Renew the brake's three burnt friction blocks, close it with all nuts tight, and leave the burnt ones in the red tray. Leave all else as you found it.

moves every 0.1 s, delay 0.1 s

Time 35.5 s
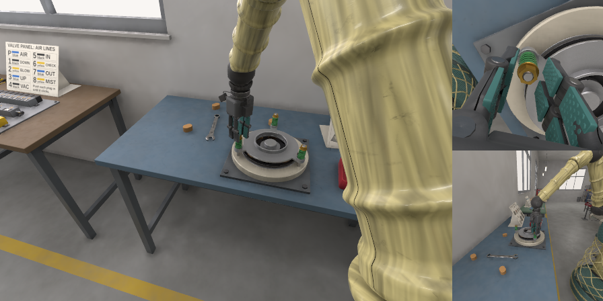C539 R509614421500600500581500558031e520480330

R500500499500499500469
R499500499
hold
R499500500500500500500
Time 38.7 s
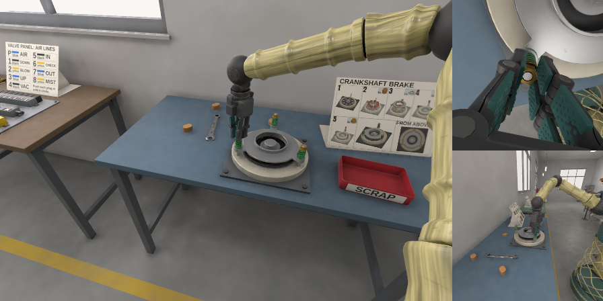C539 R509613421500600501572500430015e599515352

R499500499499446500500
R499500499499446500500
R499500499499446500500e508516504
R499500499499446500500
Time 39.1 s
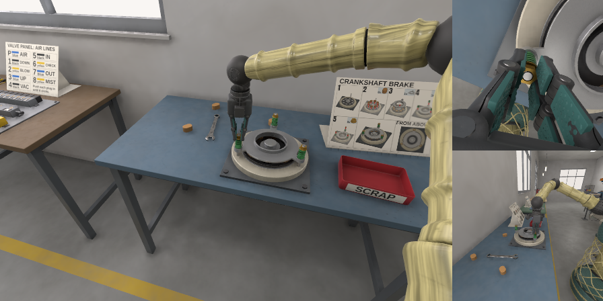C539 R509613421500600501600500504015e603522354

R499500499498447500500
R499500499499454500500e506513503
R499500499499465500516
R499500499499481500500
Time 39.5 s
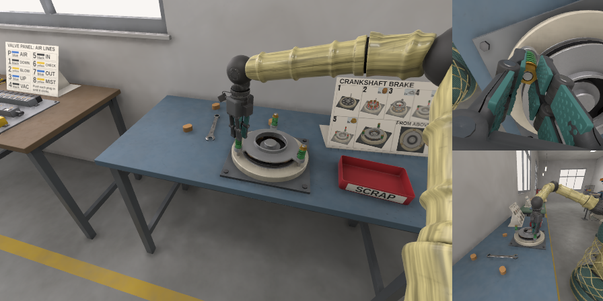C539 R509613421500600501573499569015e606528355

hold
R499499500500499500500
hold
hold
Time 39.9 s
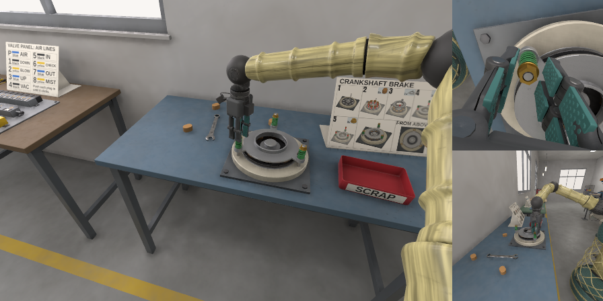C539 R509613421501600500565500576031e607529356

hold
hold
hold
R500499500
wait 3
R500500499500513500500
R500500499500528500500
R499499500501540500500e497492498
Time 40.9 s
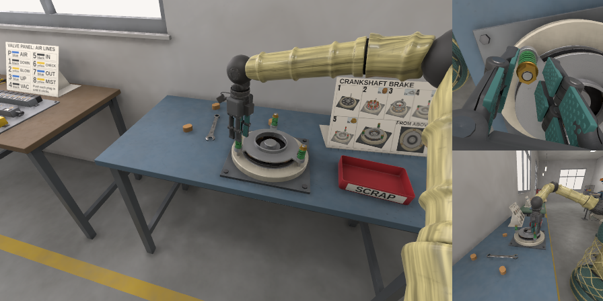C539 R509613421500600500570500571031e606529356

R499499500501548500500
R500500500500552500500
R500500500500553500500e494488497
R500500499501553499500
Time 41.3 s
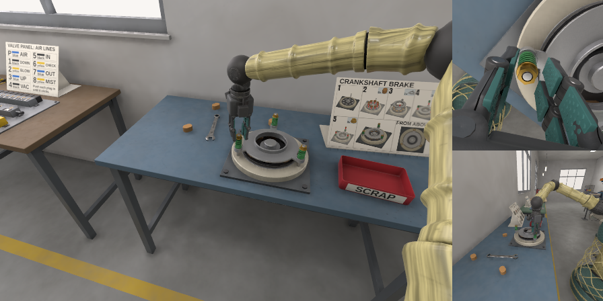C539 R509613421500600500599500512031e604524354

R501500499501553499500
R499499499501553500500e491485496
R500499500501553500500
R500500500500553500500
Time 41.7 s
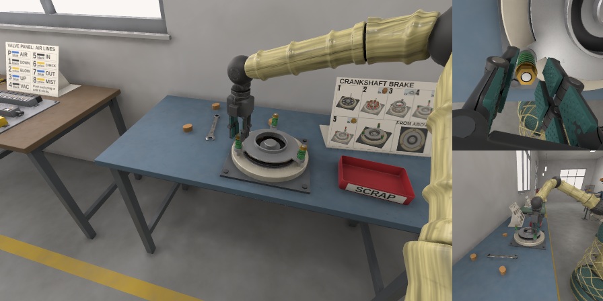C539 R509613421500600500578500438031e601518353

R499499500500553500500e488483495
R499499499500553500500
R500499500501552499500e485482495
R500499500501553499500
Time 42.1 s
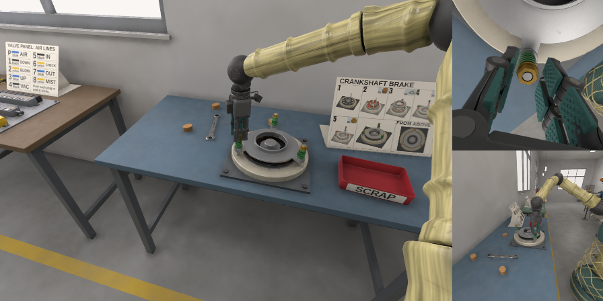C539 R509613421500600500501500400031e594508350

R499500500500553500500
R499500499500553500500e480480493
R500499500501553500500
R500499500501552500500e477480492
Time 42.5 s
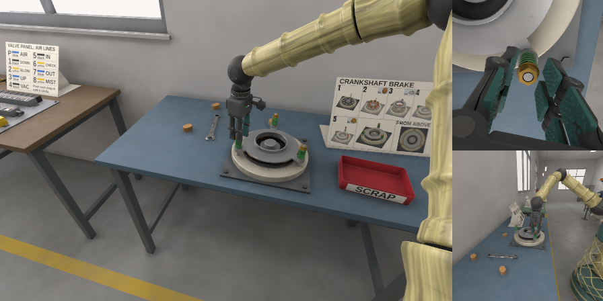C539 R509613421500600500436500423031e588501348

R500499500500553500500
R500500499500553499500e472480492
R499499500500553499500
R499499499500552500500
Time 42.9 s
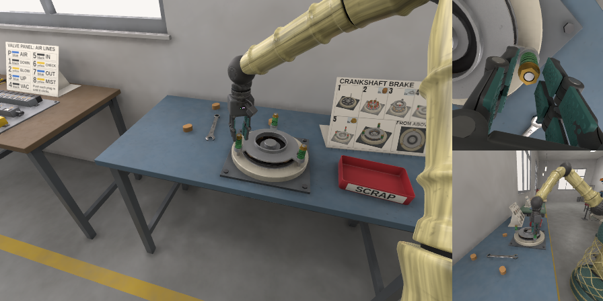C539 R509614421500600500400500491031e577493344

R500499500501552500500e467482489
R500499500501553499500
R500500500500553499500
R499499500500553500500e463487490
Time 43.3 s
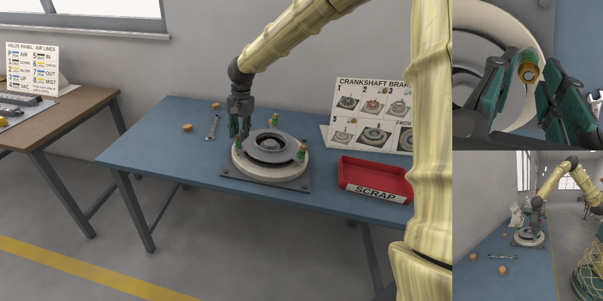C539 R509614421500600500423500564031e561485340

R499499499501552500500
R501500499501552500500e462491489
R500500500500553500500
R499499500500553500500e459496490
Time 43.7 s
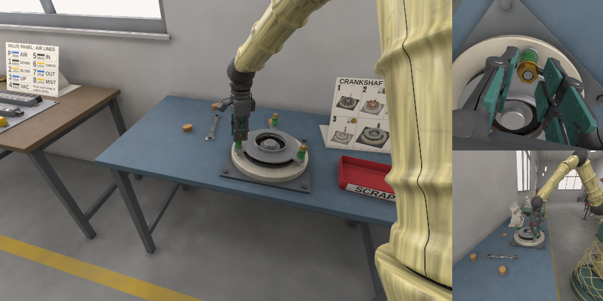C539 R509614421500600500491500600031e545480335

R499499500500551499500
R500499499500543499500e465499492
R500500500501534499500
R500500500501519500500
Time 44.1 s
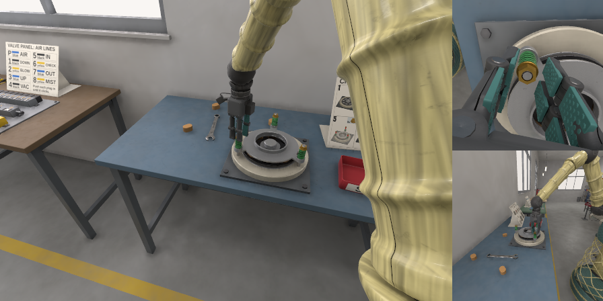C539 R509614421500600500561500580031e529479331

R500500500500506500500
hold
R500500500500500500469
R499500499
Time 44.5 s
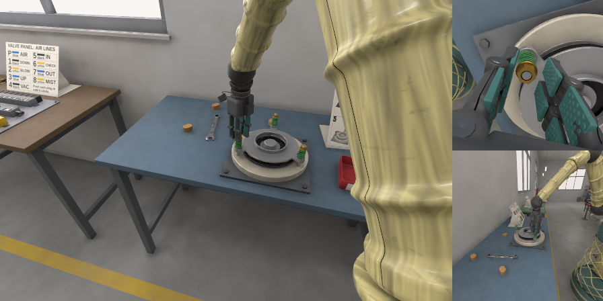C539 R509614421500600500573500568031e524479331

hold
hold
R500499500500497500500
R501499500500486500500
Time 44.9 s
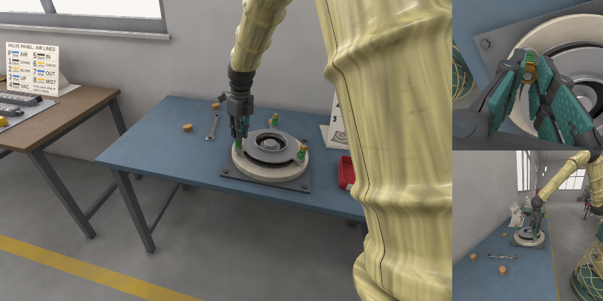C539 R509614421500600500574500568015e524479330

R501499500500473500500e525499506
R501499500500459500500
R501499500499449500500
R501499500499446500500e545505511
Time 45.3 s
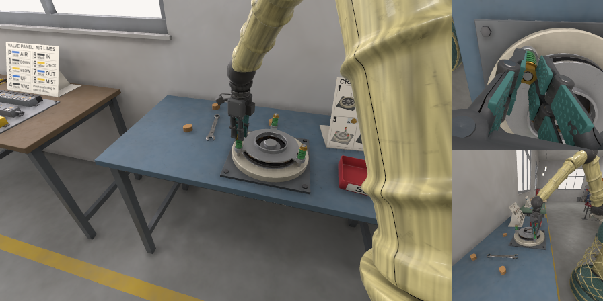C539 R509614421500600500543499590015e533479332

R501499500499446501500
R501499500499446501500
R501499500499445500500e544512512
R501499500499445500500
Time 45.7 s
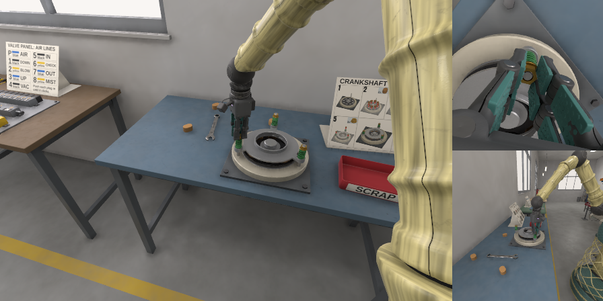C539 R509613421500600500464500593015e550481336

R501499500499445501500
R501499500499445501500e541518512
R501499500499445500500
R501499500499445500500e537522511
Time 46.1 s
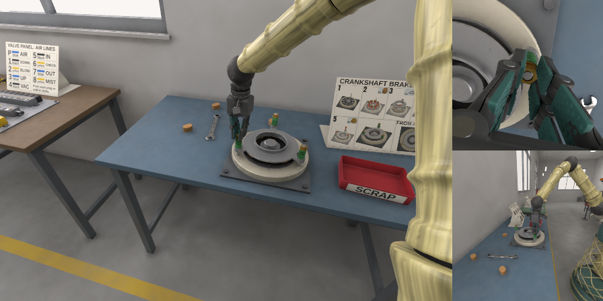C539 R509613421500600500407500537015e568487341

R501499500499446500500
R501499500499445501500
R501499500499445501500e530523510
R501499500499445500500
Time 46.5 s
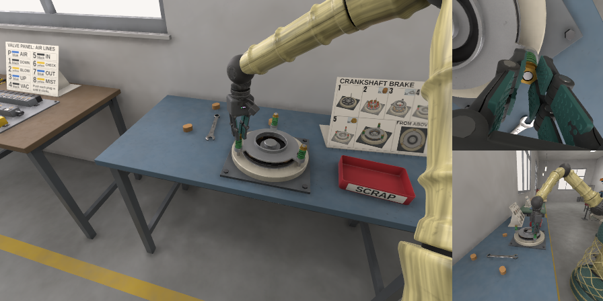C539 R509613421500600500410500457015e582496346

R501498500499445500500e525523508
R501498500500446500500
R501498500500446501500e521523507
R501498500499445500500
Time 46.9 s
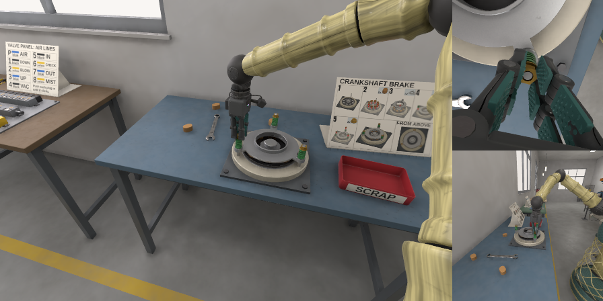C539 R509613421500600500470500405015e592506349

R501498500499445500500e516521506
R501498500499445500500
R501498500499445500500e514519505
R501498500500446500500
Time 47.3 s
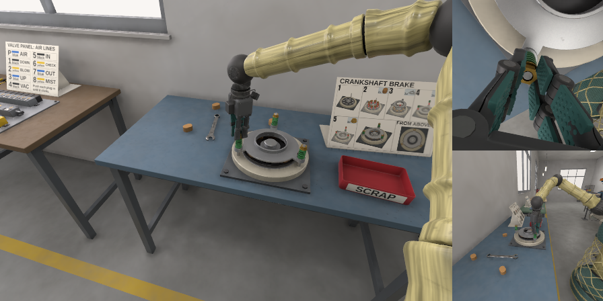C539 R509613421500600500549500413015e599514352

R501498500500447500500
R501497500499448500500e510516504
R501497500499448500500
R501497500499448500500
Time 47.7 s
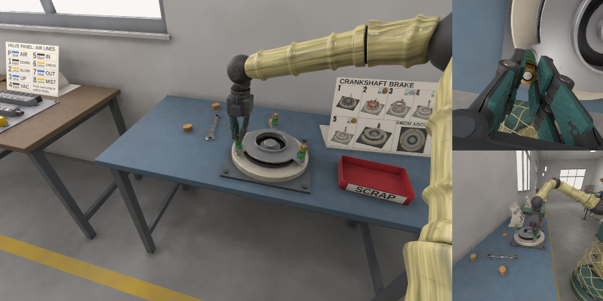C539 R510613421500600500597500475015e604522354

R501497500500448500500e507514503
R501497500500453500500
R501497500499461500500
R499497500499475500500
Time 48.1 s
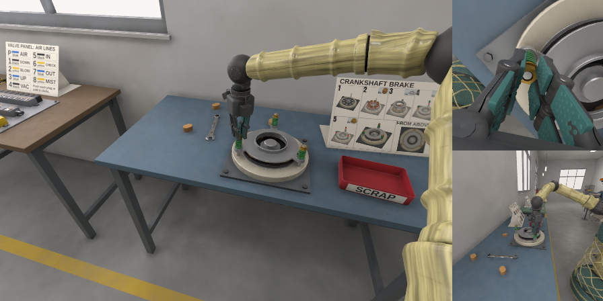C539 R509612421500600500585500553015e607528355

R499497499
R500497499
R500498499
hold
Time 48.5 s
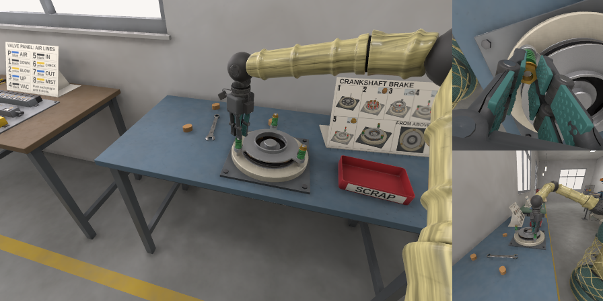C539 R509611421500600500576500566015e607528355

R499500499500500499500
hold
R499496499500501500500e501501500
R499490500500503500500e501499499
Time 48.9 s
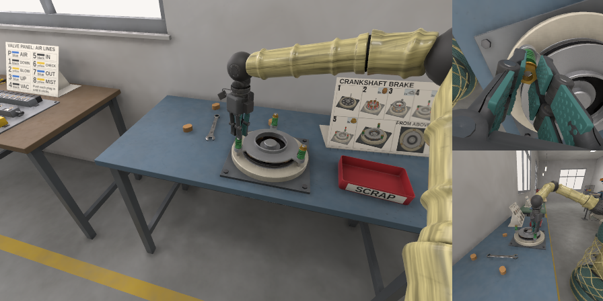C539 R509611421500600500575500566015e607528355

R496490504500507500500
R489494509500512500500
R480500519500521499500
R473506528500530499500
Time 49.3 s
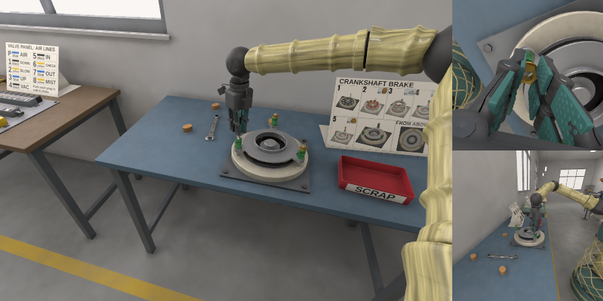C539 R507607423500600500582500558015e604527356

R469514532501538500500e457501518
R470522532502543500500e458506518
R475531528502546500500e460508516
R479539523502547500500e464511514
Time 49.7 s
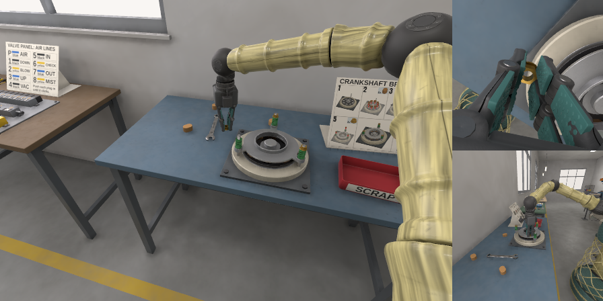C539 R496613436501600499600499508015e586527363

R484546516502545500500
R490548509501541500500
R496545504501535500500
R499538501501527500500e491512506
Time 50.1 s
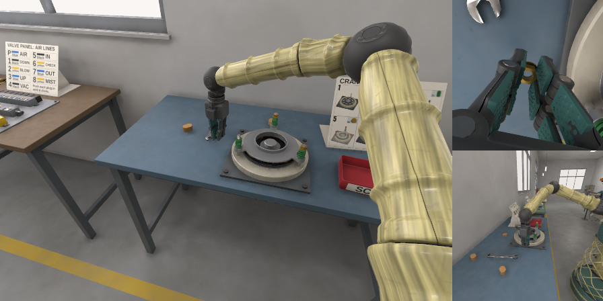C539 R489631443501600499584499446015e572532369

R500527500501517501500
R500518499501508501500
R500509499
hold
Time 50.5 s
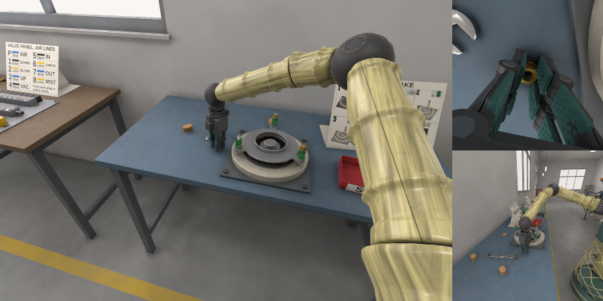C539 R488644444500600500565500424015e569536371

hold
R500503499500500500521
hold
hold
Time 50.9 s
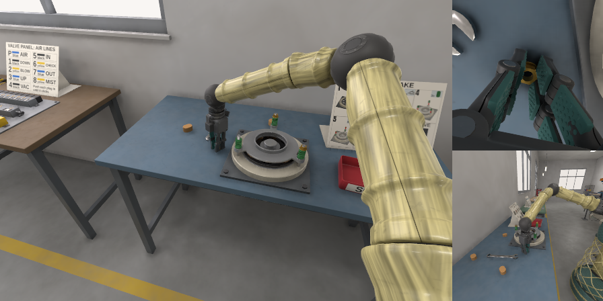C539 R488645444500600500565500424015e569536371

R500502500
R501499500
R501492500
R501479500
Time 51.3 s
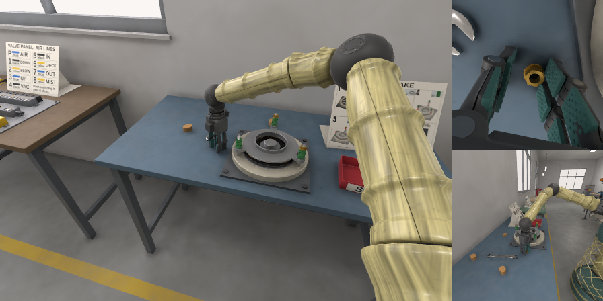C539 R488645444500600500565500424036e569536371

R499462499e505483493
R499449499e506479491
R499445500e505477490
R500446499499502499500e503476489
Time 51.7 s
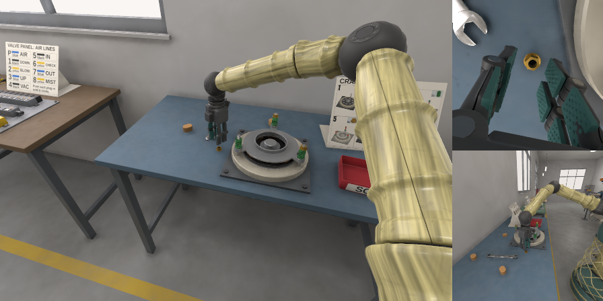C539 R488627444500600501565501424036e572527367

R503453495499508499500e505476488
R508463490500518500500e510476486
R516478482500532500500e516474483
R523491475500543500500e518473481
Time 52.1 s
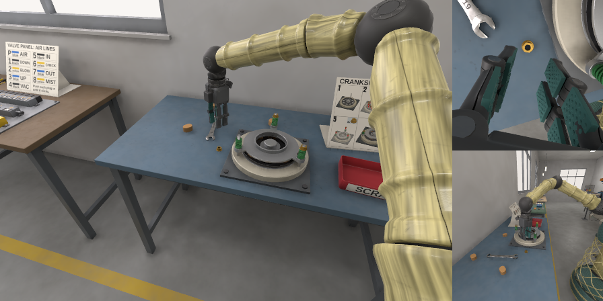C539 R490610442500600500555500416036e575519363

R525497472500548500500e518473479
R525498471500549500500e516472478
R525499471500549499500e513472477
R524501474500546499500e510474478
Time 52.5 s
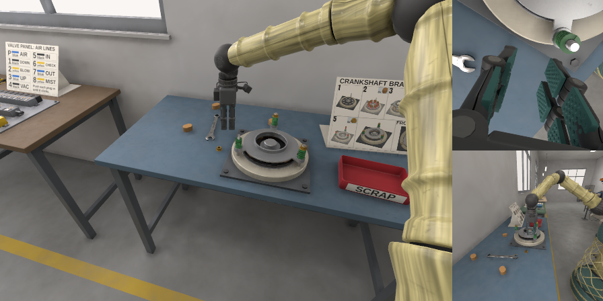C539 R500608430500600501490501401036e582507353

R519507480499537500500
R513513486499525500500
R506522493500512500500
R501527498
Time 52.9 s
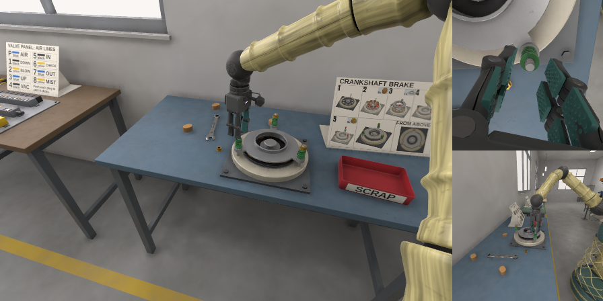C539 R509611421500600500439500421036e585499347

R500525500
R500518500e498509508
R500509500
R499502500500500500464
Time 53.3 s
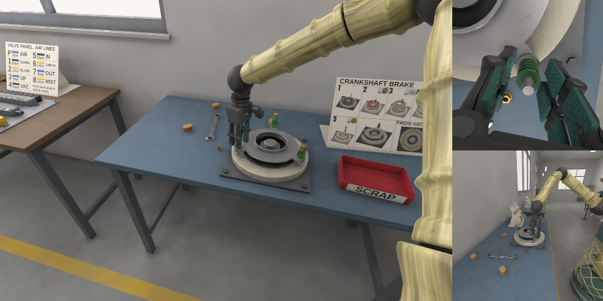C539 R509621421500600500437500423036e584502349

hold
hold
hold
hold
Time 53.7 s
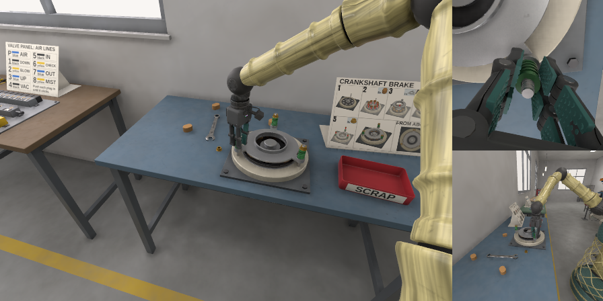C539 R509622421500600500437500423021e584502350

hold
R499492499
R499483499
R500469500
R500462500e506488488
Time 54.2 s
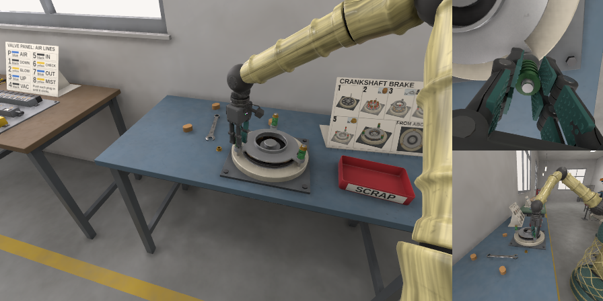C539 R509617421500600500437500423021e584499347

R499466501500502500500e504490490
R498478504500505499500e497493495
R494490512499516499500
R491497520500529500500
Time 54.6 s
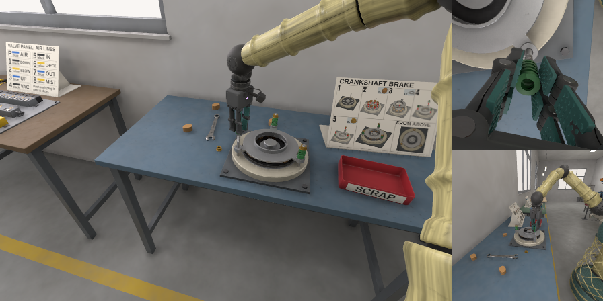C539 R509605422500600501434500425021e585496345

R488500527500539500500
R487499531501544500500e461499509
R485499532501546500500e459502510
R486500533501547499500e457503510
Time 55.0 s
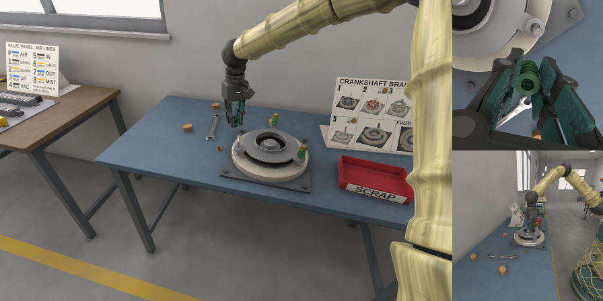C539 R504604432500600499405500469021e571495348

R486500533501548499500e456505509
R484500532502547500500e457508509
R484500532502547500500e458512510
R486501532501546500500
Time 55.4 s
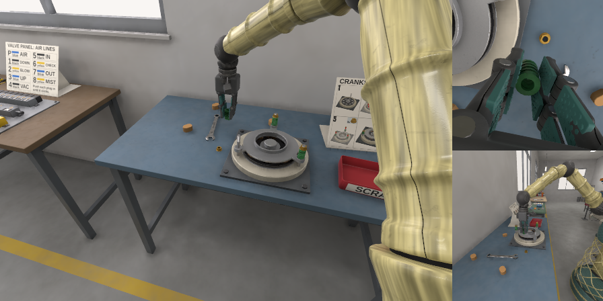C539 R498605447500600499408500538021e553498352

R488510527501539500500
R491521520501529499500
R495536511501517499500
R498546504501507500500
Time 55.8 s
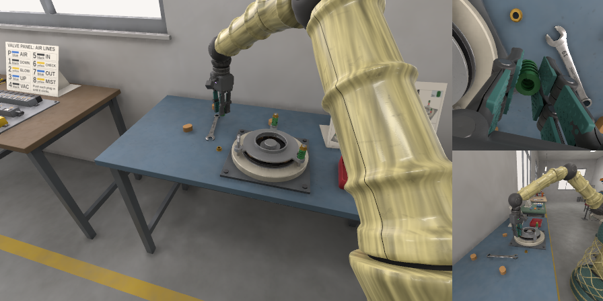C539 R493609458500600499444501583021e537506357

R501552500e499522513
R501552499e501524514
R501546499
R500538499
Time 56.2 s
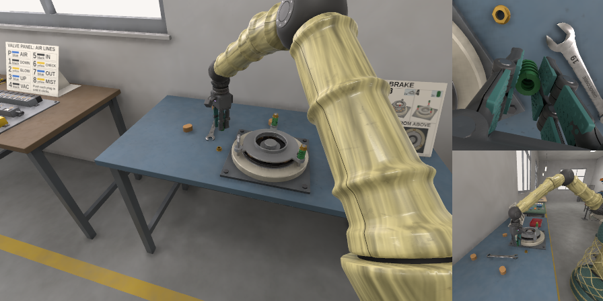C539 R492630460500600500449500586021e535516363

R501525499
R501515499
R500506499
hold
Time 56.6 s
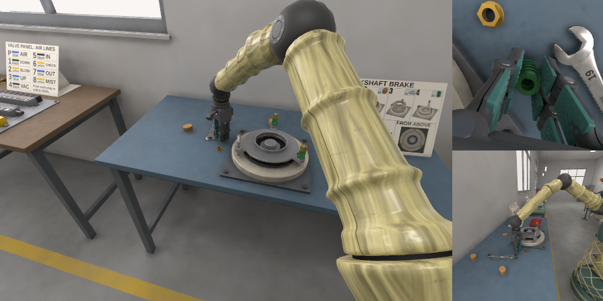C539 R493642460500600500449500586021e534522366

hold
hold
R499502500500500500514
hold
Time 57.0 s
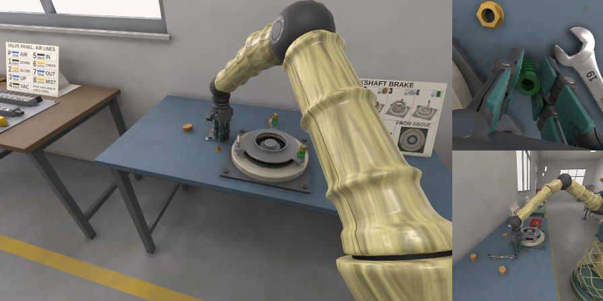C539 R493643460500600500449500586028e533522366

hold
R500499499
R500494499
R500487500
